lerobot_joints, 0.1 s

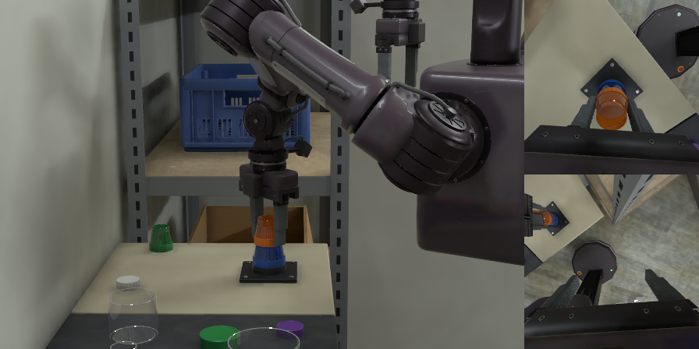R joints 12 147 36 123 -81 71 144, 301 -225 323, 0 0 -100, 0 -100 0, 110. L joints 126 12 -120 105 -60 28 72, 437 17 74, 0 0 -100, -94 34 0, 51. Torso joints 617. Base. Camera -328 1260 504, 52 -83 -21, -85 -53 -1
{"right_j1.pos": 11.6, "right_j2.pos": 146.5, "right_j3.pos": 35.6, "right_j4.pos": 123.4, "right_j5.pos": -80.9, "right_j6.pos": 71.0, "right_j7.pos": 143.9, "right_grip.pos": 100, "left_j1.pos": 125.8, "left_j2.pos": 11.7, "left_j3.pos": -119.8, "left_j4.pos": 104.6, "left_j5.pos": -60.2, "left_j6.pos": 28.2, "left_j7.pos": 71.6, "left_grip.pos": 46, "t1.pos": 617.3, "forward.pos": 0.0, "left.pos": 0.0, "turn_left.pos": 0.0}

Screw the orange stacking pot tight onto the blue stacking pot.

{"right_j1.pos": 11.6, "right_j2.pos": 146.3, "right_j3.pos": 35.7, "right_j4.pos": 123.6, "right_j5.pos": -80.7, "right_j6.pos": 70.8, "right_j7.pos": 144.2, "right_grip.pos": 100, "left_j1.pos": 128.8, "left_j2.pos": 10.1, "left_j3.pos": -123.4, "left_j4.pos": 105.5, "left_j5.pos": -55.3, "left_j6.pos": 29.9, "left_j7.pos": 47.2, "left_grip.pos": 37, "t1.pos": 618.8, "forward.pos": 0.0, "left.pos": 0.0, "turn_left.pos": 0.0}
